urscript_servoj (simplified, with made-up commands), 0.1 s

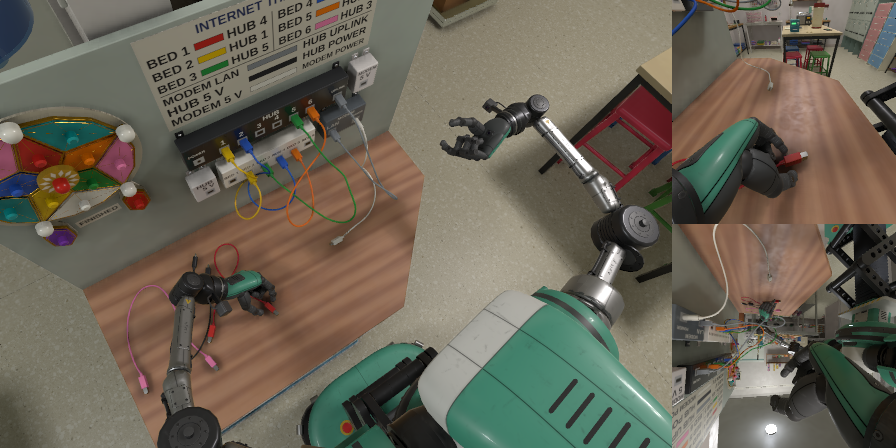R joints 81 79 -66 82 -8 85 -51, 518 -308 337, 39 80 45, -42 60 -69, 17, tips 15 24 125, 15 70 126, 7 43 74, -10 40 66, -21 39 60. L joints 100 49 -115 74 -31 70 122, 476 193 16, -53 -17 -83, -31 95 0, 17, tips 15 -25 124, 15 -69 126, 6 -44 74, -10 -40 66, -22 -39 60. Torso joints 192. Base. Camera 238 261 1099, 28 -29 -92, -55 -83 9
right: servoj([1.4111, 1.3852, -1.1445, 1.4275, -0.1319, 1.4838, -0.8920])
right: rq_move(209)
right: set_thumb([0.015, 0.024, 0.125])
right: set_index([0.015, 0.070, 0.126])
right: set_middle([0.007, 0.043, 0.074])
right: set_ring([-0.010, 0.040, 0.066])
right: set_little([-0.021, 0.039, 0.060])
left: servoj([1.7379, 0.8556, -2.0083, 1.2989, -0.5392, 1.2170, 2.1306])
left: rq_move(211)
left: set_thumb([0.015, -0.025, 0.124])
left: set_index([0.015, -0.069, 0.126])
left: set_middle([0.006, -0.044, 0.074])
left: set_ring([-0.010, -0.040, 0.066])
left: set_little([-0.022, -0.039, 0.060])
set_torso([0.192])
set_base([0.000, 0.000, 0.0000])

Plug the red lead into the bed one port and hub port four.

right: servoj([1.4114, 1.3841, -1.1445, 1.4268, -0.1326, 1.4835, -0.8914])
right: set_index([0.015, 0.070, 0.125])
right: set_middle([0.006, 0.044, 0.074])
right: set_ring([-0.010, 0.040, 0.065])
left: servoj([1.7343, 0.8580, -2.0124, 1.3105, -0.5476, 1.2057, 2.1287])
left: rq_move(228)
left: set_thumb([0.015, -0.030, 0.124])
left: set_index([0.015, -0.063, 0.126])
set_base([0.000, 0.000, 0.0001])
